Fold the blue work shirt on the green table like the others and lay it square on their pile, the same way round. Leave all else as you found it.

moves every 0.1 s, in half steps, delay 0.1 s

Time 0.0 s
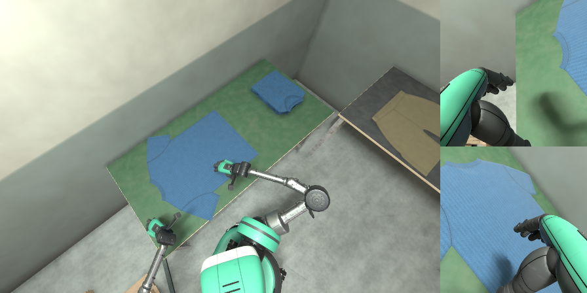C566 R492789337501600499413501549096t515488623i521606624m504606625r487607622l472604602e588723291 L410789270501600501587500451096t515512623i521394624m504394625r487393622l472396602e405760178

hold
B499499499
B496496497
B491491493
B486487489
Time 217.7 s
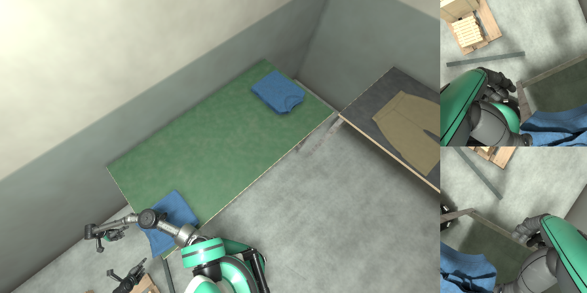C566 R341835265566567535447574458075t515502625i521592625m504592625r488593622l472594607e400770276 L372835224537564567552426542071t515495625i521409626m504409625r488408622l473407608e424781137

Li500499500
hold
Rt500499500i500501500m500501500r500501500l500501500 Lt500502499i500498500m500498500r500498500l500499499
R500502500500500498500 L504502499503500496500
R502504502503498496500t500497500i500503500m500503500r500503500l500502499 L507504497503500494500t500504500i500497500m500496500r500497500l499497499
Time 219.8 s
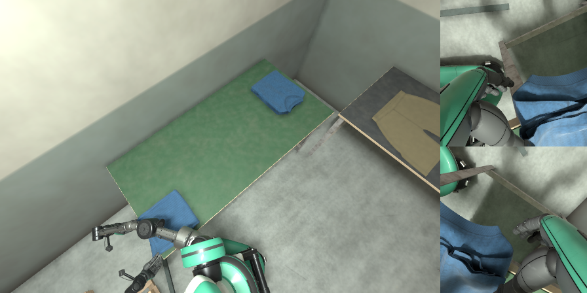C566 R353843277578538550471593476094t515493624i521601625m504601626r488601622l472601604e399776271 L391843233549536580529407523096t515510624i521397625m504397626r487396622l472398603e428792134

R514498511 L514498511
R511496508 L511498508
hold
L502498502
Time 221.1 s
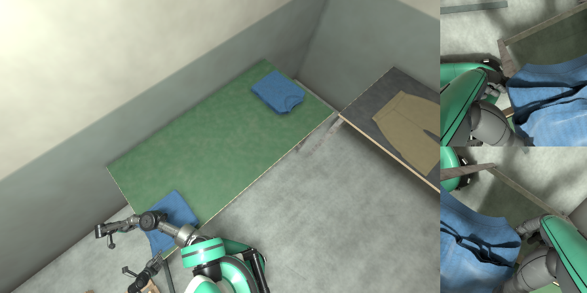C566 R356842279578538549470592476080t515501626i521594626m504598625r488597622l472598606e401774277 L394842235549536579530408524088t515504625i521402625m504401625r488399622l472401605e428791134

R502488498498502502500t500496498i500500499m500495500r500496500l500497501 L498488502498500502500t500497500i500504500m500505500r500504500l500499500
R500490498498502502500t500500499i500498499m500495500l500496502 L498490502497500504500t500497499i500504500r500504500l500502501
R502490498497502504500t500503500i500497500m500495500r500496500l500498501 L498490502i500503499m500505500r500505500l500505502
R503490496497502504500t500506500i500495500m500495500r500496500l500496502 L498490502497500504500t500499499i500504500m500505500
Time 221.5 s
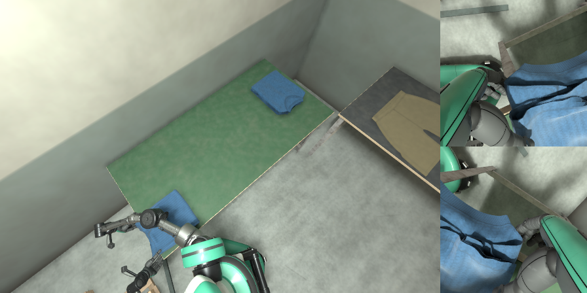C566 R356839279578540548468591475078t515499625i521593625m504591625r488593622l472594607e402772279 L393839236548538579531409526078t515499625i521407625m504406625r488407622l472405607e427789134

R503492496495500503500t500504500i500495500m500495500r500496500 L497488504497500506500t500497500i500505500m500505500r500505500l500506502
R503492494495500505500t500505500i500496500m500495500r500496500l500496501 L497488504497500506500t500495500i500505500m500505500r500505500l501507502
R503492496495502507500i500495500m500495500r500496500l500494501 L497490504495500505500t500495500i500504500m500505500r500505500
R505492497495502507500t500506500i500495500m500495500r500496500l500494500 L497492504495500505500t500496500i500505500m500505500r500505500l500506501
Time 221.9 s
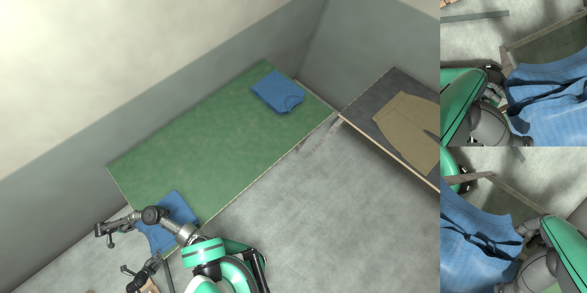C566 R356838278577545546464589472066t515505625i521587625m504585626r488587622l472588609e404771283 L392837236546543578535411528067t515495624i521413625m504413625r488413622l473413609e426787135

R505494497493502505500t500503500i500495500m500495500r500496500l500495500 L495492505497500506500t500496500i500505500m500505500r500505500
R505494495493502505500t500505500i500495500m500495500r500495500l500496500 L495492505497500506500t500496500i500505500m500505500r500505500l500504500
R503494494495502507500i500495500m500496500r500495500l500497500 L497492504495500505500t500496500i500505500m500505500r500504500
R503494496495500507500t500506500i500495500m500495500r500495500l500496500 L497492504495500505500t500496500i500505500m500505500r500505500l500503500
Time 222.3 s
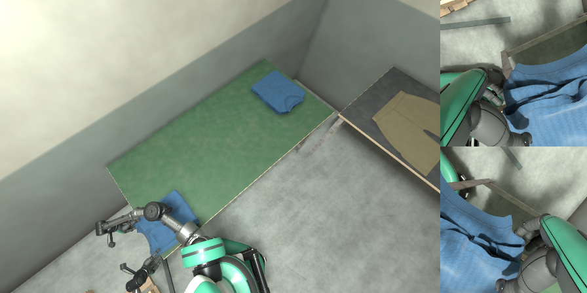C566 R357837277575551542460586468054t515510625i521580625m504579626r488582622l472581609e407770287 L392836237545547576538413531056t515490624i521419625m504419625r488419622l473418609e425785136

R504494499495500505500t500504500i500496500r500495500l500497500 L497494504497500506500t500496500i500504500m500504500
R506496499495502505500t500504500i500495500m500496500r500495500l500496500 L497494504497500504500t500496500i500504500m500504500r500504500l500504500
R505496497495502505500t500504500r500496500 L497494506497500504500t500495500m500503500
R505496497495500505500t500505500i500497500m500498500r500497500l500497500 L497494506497500506500t500495500i500503500m500503500r500503500l500503500
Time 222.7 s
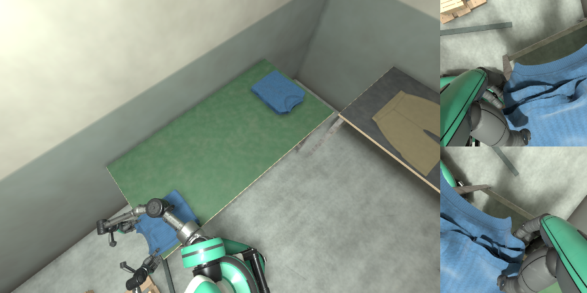C566 R358836276573555540456583465044t515516625i521574625m504574626r488576622l472577609e409769290 L391835238543550575541415533046t515485624i521424625m504424625r488424622l473422609e425784137

R505496497495500505500t500505500 L497496504497500504500t500495500
R504498499495502505500t500505499i500497499m500497499r500494500l500494500 L498498502497500504500t500495500i500503500r500505500l500505500
Rt500502500i500499500m500499500r500499500l500499500 L498498502t500488498i500508499m500504499r500506500l500506500
R502500498498500502500t500501500l500501500 L500498502498500502500t500498500i500502500m500501500r500501500l500502500
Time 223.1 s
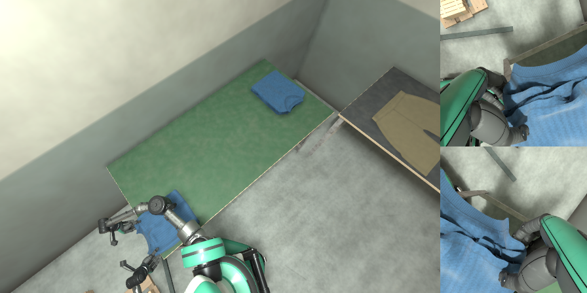C566 R359836276571559538453580463036t515521624i521572625m504572625r488571622l472572609e411768293 L390835239542553574543417535034t515477624i521429625m504427625r488429622l472427610e425783138

Lt500503500i500498500r500497500l500497500
R502498500
hold
hold
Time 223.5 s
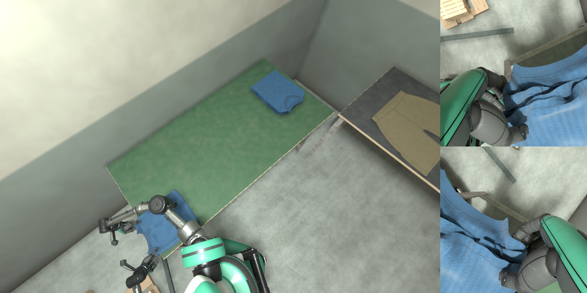C566 R359836276571559537453580462036t515521624i521572625m504572625r488573622l472575609e412768293 L390835239542553574544417535038t515480624i521427625m504427625r488426622l472425610e425782139

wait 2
R502500500t500501500r500497500l500498500 L502500502t500498500i500502500m500501500r500502500l500502500
R506500503t500506499i500497499m500498499r500493500l500494500 L503500505t500495500r500506500l500506500
R507498503t500502500i500497500m500497500r500497500l500498500 L505498505t500498500m500502500r500502500l500501500
R506498503t501506499i500496500m500498500r500496499l500496500 L506498503t500498500i500502500m500501500r500504500l500504500
R506498503t501516496i500492498m500496499 L505498505t500494499i500504500m500502500r500502499l500504500
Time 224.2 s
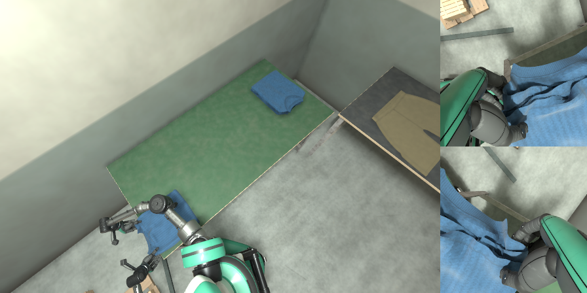C566 R360836276571559537453580462031t515524624i521570625m504570625r488568622l472571609e413768294 L390835240542554573544417535033t515477624i521429625m504429625r488429622l472428610e425782139

R507500503t502527491i500486496m500493497r500497500l500496500 L507500505r500502499e498494502
R507500503t502523492i499487497m500492498r500497500l501497500 L509500508t500494499i500503499m500502499l500503500
R505498505m500494499r500496500l501496500 L509498508i500503500m500503500r500501500l500502500
R505498505i499491497m500495499r500496500l500496500 L511498508t500497500i500502500r499500500
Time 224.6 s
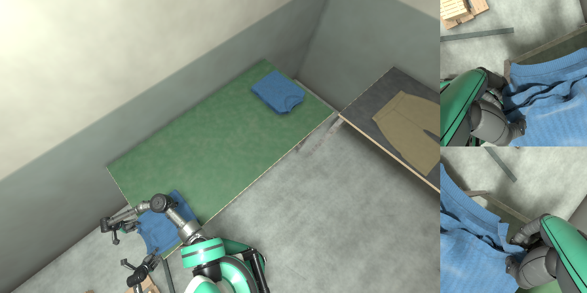C566 R361836277571559538453580462004t516544619i521561624m504564623r488564621l472566609e414768296 L391835240542554573544418536023t515470623i521433625m504431625r488429621l472433610e424781139

R506498503t502512496i500489497m500495499r500496500l500496500 L510498510i500502500r499500500l500502500
Rt502512495m500495499 Lt500498500i500502500m500502500r499500500l500502500
Rt502513495i500488497m500494499r500498500l500498500 Lt500498500i500503500m500502500r500499501l500503500
Rt502514494i500487496r500498500l500497500 Lt500497500m500502500
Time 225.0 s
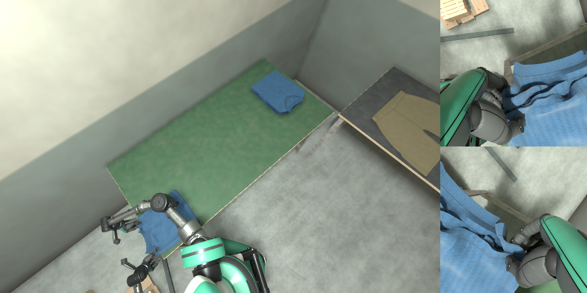C566 R362836277571559537453580462003t516544620i521561624m504562624r488560621l473562609e414768296 L391834240542554573544418536018t516468623i521436625m504433625r488426621l472435610e424781139

Rm500493498r500497500 L509502508i500502500m500502500l500502500
Rt502516493i499486495l500497500 Lt500497499i500502499m500503499r499500500l500502500
Rm500493498r500498500 Li500503499l500502500
Lm500502500
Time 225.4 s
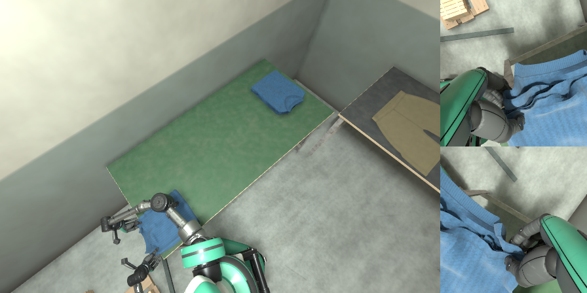C566 R362836277571559537453580462002t516543621i521560625m504560625r488556621l472558609e414768296 L391835240542554573544418536011t516464622i521439624m504437624r488423621l472439610e424781140

Rt502517493r500499500 L507500505t500499500r500500501
Ri499485495m501493497r500499500l500499500
R502498500r500499500 L507498505
R504490503497500504500t502518492m500492497r500498500l500499500 L507490505500500502500r499501500l500501500
R503480505497500506500i500484494m500492497l500499500 L507482507497500506500t500499500
R503474505495500507500 L507476507497500507500r499501499
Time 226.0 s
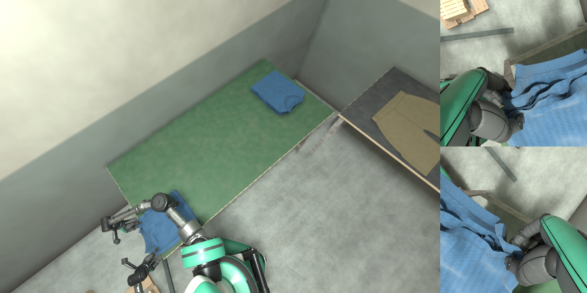C566 R362835277570561537452579461002t516543621i521561625m504560625r488555622l472557609e416767298 L392833241541555572545419536011t516464623i521439624m504437625r488420622l472439610e424780140

R504474501495500507500m501492497 L507474505497500506500m500501500
R504476503495500505500l500499500 L506472503495498505500r500501500
R504476503495500505500t501519491 L504474503495498507500t500497500i500502500r500501500
R502476502495500505500i498483494m500491496r500499500 L504474503495500507500t500496499i500503500m500501500
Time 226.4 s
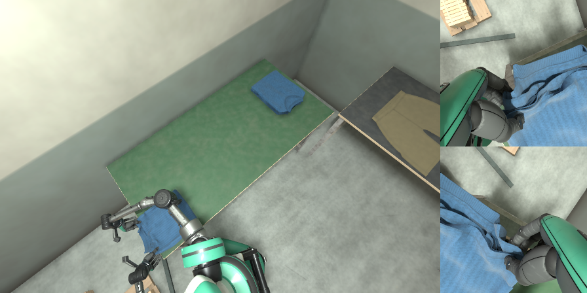C566 R362830278567565535449575458002t517543622i522561625m504560626r488554622l472556609e419766301 L393828241538560570549423540010t516464623i521439624m504438625r487420621l472440610e423776140

R502478500495500505500 L504476503495500507500t500495498i500504499m500502499l501501500
R502486502 L502486502t501494498i500505499m500503499r500501500l500502500
Lt501494498m500503499r500501500
hold
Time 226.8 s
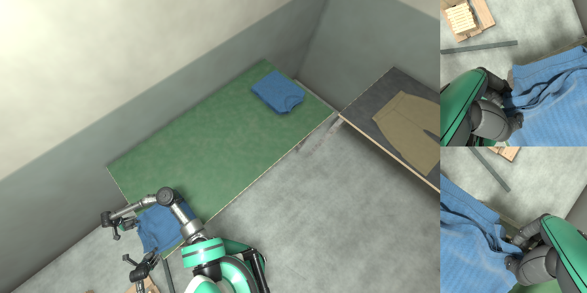C566 R362826278565568533446572456002t517543622i521560626m504559626r488553622l472555609e421765302 L393825242535564569552426542006t515462622i521441625m504439625r487421621l472441610e423774141

Rt502520491 Lt501494498r500501500
R502500498500500502500 Li500505498
Rr500499500l500499500 Lm500502499r500501500
R500498500i499482493 Lr500501500
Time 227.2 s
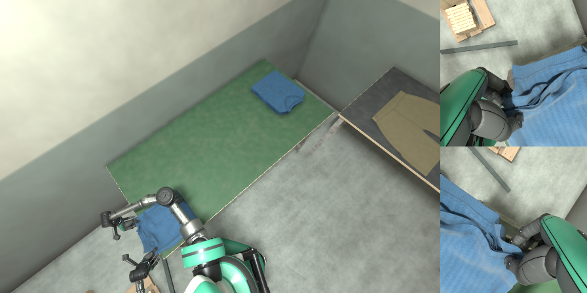C566 R363826278565569533446572456002t517544622i521561626m504559626r488553622l472555609e421765302 L393825242535563569552426542006t516462622i521441625m504440625r487422621l472442610e423774141

Rm500491496 Li499504499
Lr500501500
Lr500501500
Lr500501500
R502498500 L500496500r500501500
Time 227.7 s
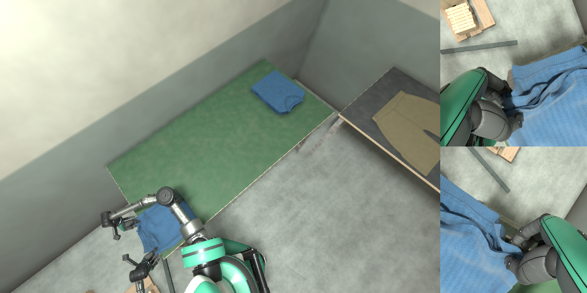C566 R362826278565569533446572456001t517544622i522560626m503559626r488553622l472554609e421765302 L393825242535563569552426542006t516462622i521441625m504440624r487424621l472442610e423774140

R502492500 L500490500r500501500
R500482500 L500482500498502502500r500501500
R500472500 L500474498r500501500
R502464500498502502500 L502464500497500504500r500501500
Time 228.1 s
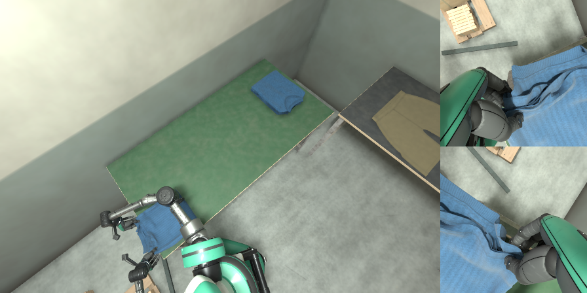C566 R362823278565569533446572456001t517543622i522560626m503559626r488553622l472554609e421764303 L393822242535564568553426542006t516462622i521441625m504440624r487425621l472442610e422772141

R502456500495502503500 L500454500495500505500r500501500e497466504
R504448501495500503500 L502446500495502505500r500501500e497460506
R502444500495500503500 L502444500495500505500r500501500
R502444502495502505500 L502444500493500507500r500501500
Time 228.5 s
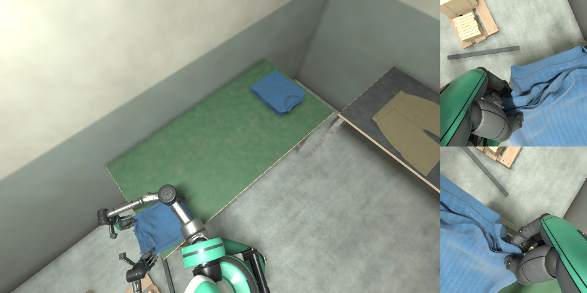C566 R363812278563572530444569454001t517544622i522560626m503559626r488553622l472554609e423762304 L393811242533568565556430545006t515462622i521441625m504440624r487426621l472442610e422765142

R502444500495502505500 L500442502493502507500r500501500e502450511
R502442500495500505500 L500442502493502507500r500501500e504438509
R502442500493500507500 L500442500492500509500r500501500e506442509
R502444500492500509500 L502444498492500511500r500501500e506448509
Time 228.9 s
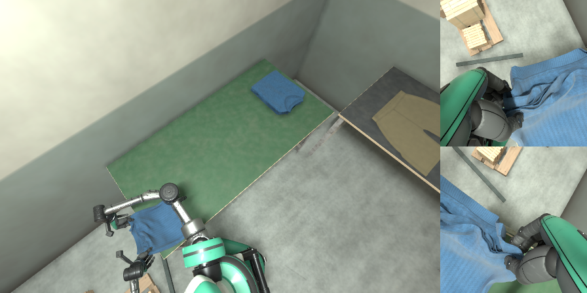C566 R363800278560576526440564452001t517544622i522560626m503559626r488553622l472554609e425760306 L393799242529574561560436549006t515461622i521441625m504440625r487427621l472442610e422753144

R502442498492500509500e511486506 L502442498492502511500r500501500e510442510
R503444496490502508500 L502442498490502510500r500501500e514444513
R503440496488502512500 L501438496490500510500e516442513
R505446497488500512500 L503444494490500510500r500501500e520442512
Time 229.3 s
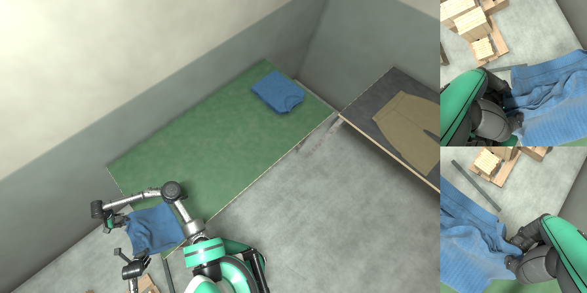C566 R363788278554582519435555448001t517544622i522560626m503559626r488553622l472554609e428757307 L393787241523580555565445553006t516461622i521441625m504439625r487428621l472442610e425741147

R505442497489500512500m501490496 L503442496489500512500e522446510
R505446497489500512500 L503446494489500512500r500501500e522452514
R503442494489500512500 L501442494489502512500e528444516
R503444493488500512500r500499500 L502444492487502514500r500501500
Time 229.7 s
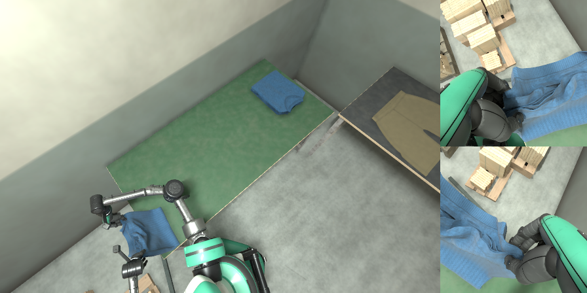C566 R363776277546588512430544444001t517544622i522560626m503559626r488553622l472554609e430756308 L393775240516586549570456556006t516461622i521441625m504439625r487430621l472442610e430729150

R504444491488502512500 L502442490487500514500
R502444490487502514500 L500442488489500514500e529458510
R501444484487500514500 L499444484489500514500r500501500e533452507
R500444482487500514500 L500444480487500514500e529460506
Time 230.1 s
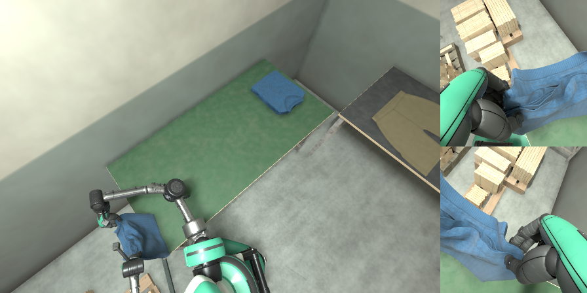C566 R363765274537593503426531440001t517544622i522560626m503559626r488552622l472554609e431755309 L393763237506591540574469559006t516461622i521441625m504439625r487430621l472442610e437720152

R500446480487500514500 L500446478487500514500e526468503
R500450478487500514500 L498450477487500514500
R497456475488500512500 L496454477488500512500r500501500
R495458475488500512500 L495456475489500512500
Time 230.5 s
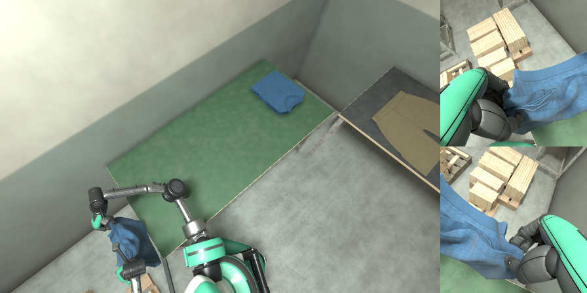C566 R362754269527596494424518438001t517544622i522561626m503559626r488552622l472554609e430753308 L392752232497595532577482562006t516461622i521441625m504439625r488431621l472442610e442714152

R494460470489500514500 L494462470489500514500
R492462466489500514500 L490464466487500514500
R489466461489500512500 L488466459488500512500r500501500
R486468458488502512500 L486468458489500512500
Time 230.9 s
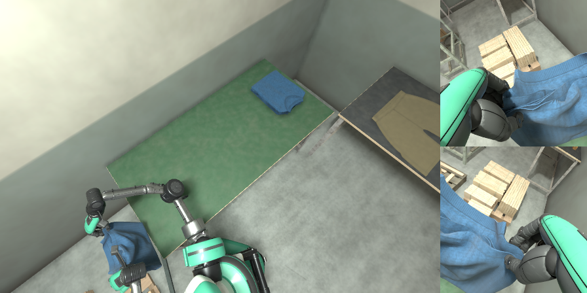C566 R360746261518597486423506437001t517544622i522561626m503559626r488552622l472554609e428752307 L390745224488596523578495563006t516461622i521441625m504439625r488432621l472442610e444710149

R485474460489502512500 L485474460492500511500
R488480467492500509500t501520491 L488480465492500509500
R490486476495500507500 L491484474495500507500e511486486
R493490482495500505500i498481493l500499500 L493488482495498505500
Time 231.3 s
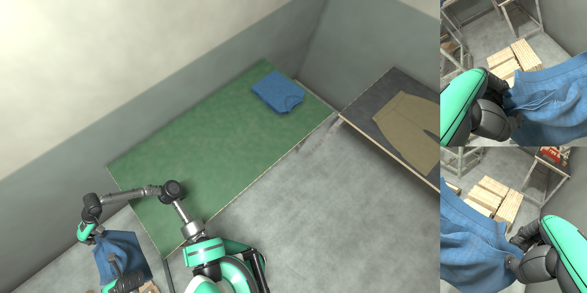C566 R356741253511597480422496437000t517545622i522561626m503559626r488552622l472554609e426751305 L386740216480596518578504563006t516461622i521441625m504439625r488433621l472442610e446707145

R498494491 L498494491
hold
Rm501489495
Rr500499500
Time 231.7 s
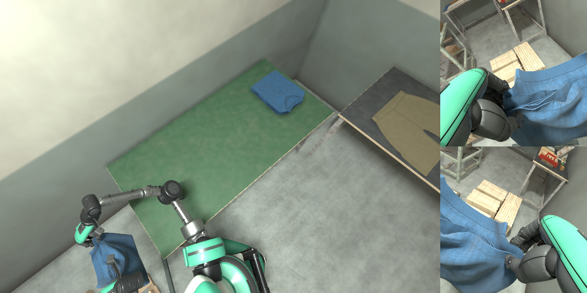C566 R356741253510597479422495437000t517545622i520561626m503559626r488552622l472553609e426751305 L386740215480597517577505563006t516461622i521441625m504439625r488433621l472442610e447707144

hold
hold
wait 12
B500500499
B499498495
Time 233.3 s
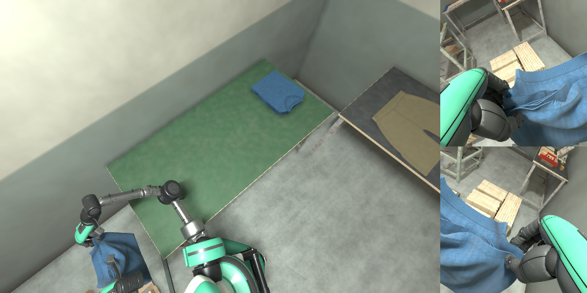C566 R356741253510597479422495437000t517545622i520561626m504559626r488551622l472553609e426751305 L386740215480597517577505563006t516461622i521441625m504439625r488433621l472442610e447707144

B498496487
R502498502 B496494479
B495491471
Rt502520490 B493488464
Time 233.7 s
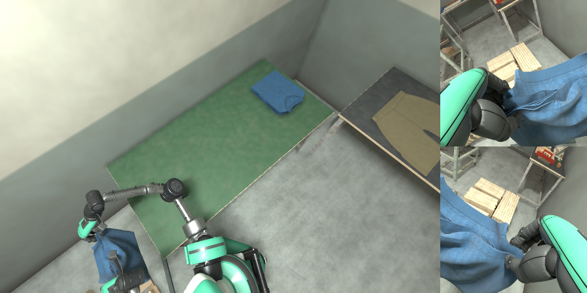C566 R360741261509597479419495441000t517545622i520561626m504559626r488551622l472553609e434751312 L388740222481596518580505559006t516461622i521441625m504439625r488433621l472442610e445707150

B492487457
B491485451
B490483444
B488481438
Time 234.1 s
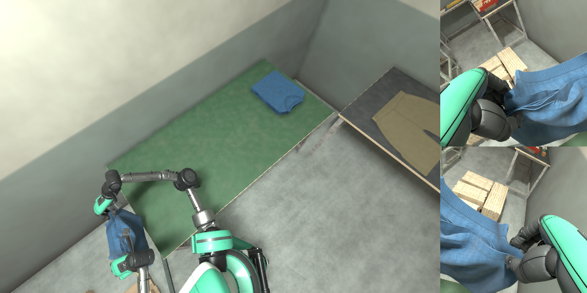C566 R372741286506597478412495453000t516545622i520561626m504559626r488551622l472553609e454751327 L395740244483597520588505548006t516461622i521441625m504439625r488433621l472442610e441707165

B487480433
B486479429
B485478425
B485477422
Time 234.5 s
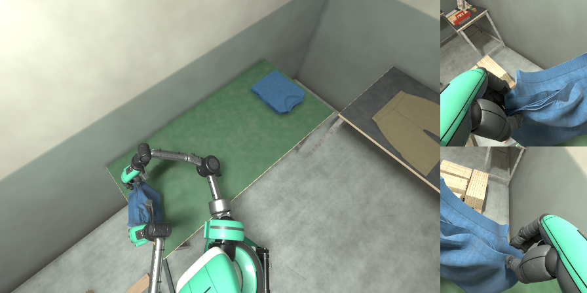C566 R397741319502597477404495472000t516545622i520561626m504559627r488551622l472553609e486751343 L410740273488597523596505529006t516461622i521441625m504439625r488433621l472442610e440707188

Ri500480492 B485476419
B484475417
B483475417
B484475417
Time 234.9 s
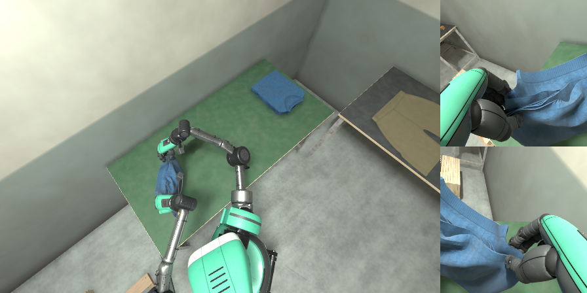C566 R434741351496597477400495496001t516545622i522561626m504560627r488551622l472553609e528751352 L436740303494597525600505505006t516461622i521441625m504439625r488433621l472442610e444707213

B484475417
B484476418
B484477421
B485477424
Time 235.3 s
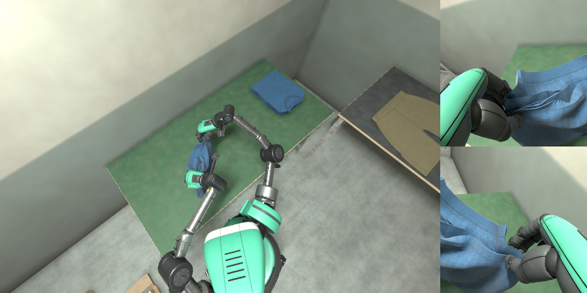C566 R480741373490597479402495521001t516545622i523561626m504560627r488551622l472553609e570751351 L470740326500597526598505480006t516461622i521441625m504440624r488433621l472442610e455707237

B486478427
B487479431
B488481436
B489482441
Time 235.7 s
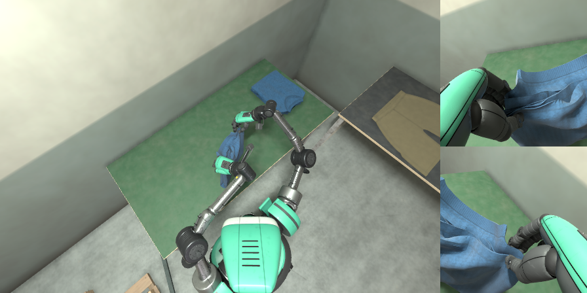C566 R522741382486597481409495541001t516545622i523561626m504560627r488551622l472553609e604751342 L503740339506597525591505459006t516461622i521441625m504440624r488433621l472442610e468707254

B490484447
B491486454
B493488461
Lt500494498 B495490468
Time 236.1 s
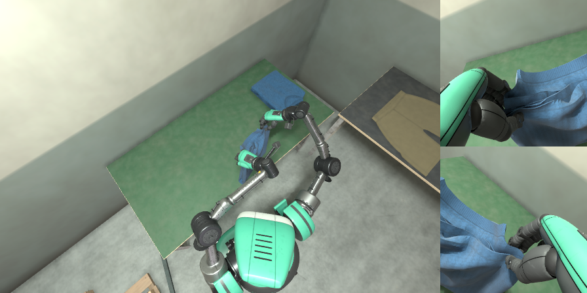C566 R553741383483597484416495555001t515545622i523561626m504560627r488551622l472553609e626751332 L527740343509597524584505446006t516461622i521441625m504440624r488433621l472442610e479707265

B496493475
B497495483
B498497491
B500498497
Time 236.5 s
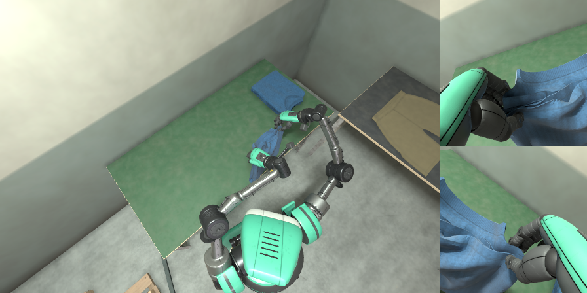C566 R566741382482597485420495560001t515545622i523561626m504560627r488551622l472553609e634751327 L538740344511597524580505440006t516461622i521441625m504440624r488433621l472442610e484707268

B502495500
B504488501
L502500502500502500500 B506482501
L507502503 B509476500
